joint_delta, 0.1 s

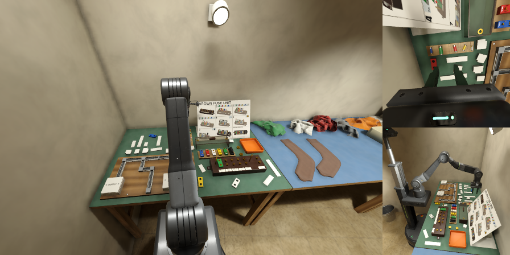R joints -4 55 50 0 75 94, 720 -21 151, -1 0 -100, -100 0 1, 36. Torso joints 469. Base. Camera -81 -6 704, 79 -6 -61, -7 -100 0

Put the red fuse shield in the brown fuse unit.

R481569388501539519500 B500500500
